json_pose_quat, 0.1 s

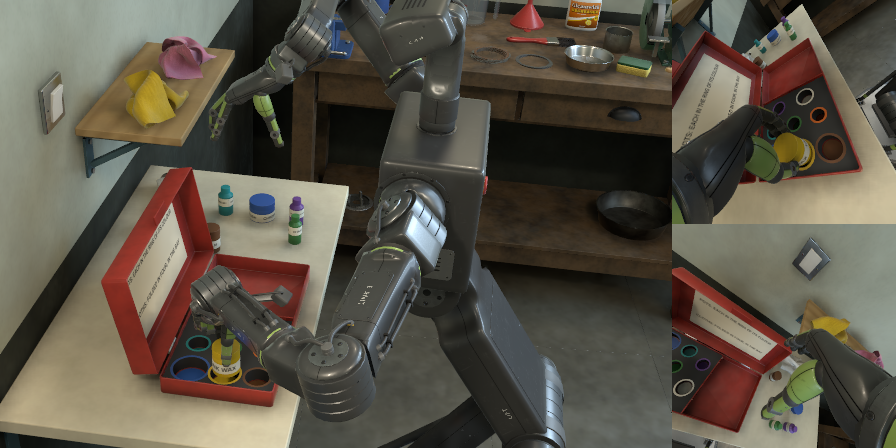R 360 -31 1194, 0 0 -100, 100 0 0, 96, tips 15 -12 123, 21 106 124, 4 106 125, -13 107 122, -28 104 102. L 329 234 924, 1 1 -100, -31 95 0, 41, tips 15 -17 124, 24 -73 125, 6 -73 126, -10 -42 56, -22 -41 51. Base. Camera -25 1432 1965, 12 -84 -53, -98 -17 5
{"right": {"position": [0.360, -0.031, 1.194], "rotation": [0.000, 0.707, 0.707, -0.001], "gripper": 0.096, "thumb": [0.015, -0.012, 0.123], "index": [0.021, 0.106, 0.124], "middle": [0.004, 0.106, 0.125], "ring": [-0.013, 0.107, 0.122], "little": [-0.028, 0.104, 0.102]}, "left": {"position": [0.329, 0.234, 0.924], "rotation": [0.003, -0.156, 0.988, 0.002], "gripper": 0.041, "thumb": [0.015, -0.017, 0.124], "index": [0.024, -0.073, 0.125], "middle": [0.006, -0.073, 0.126], "ring": [-0.010, -0.042, 0.056], "little": [-0.022, -0.041, 0.051]}, "base": [0.000, 0.000, 0.000]}

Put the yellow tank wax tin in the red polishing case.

{"left": {"position": [0.330, 0.235, 0.920], "gripper": 0.026, "thumb": [0.016, -0.035, 0.121], "index": [0.023, -0.064, 0.123], "middle": [0.006, -0.064, 0.122], "ring": [-0.011, -0.042, 0.056], "little": [-0.021, -0.041, 0.051]}}
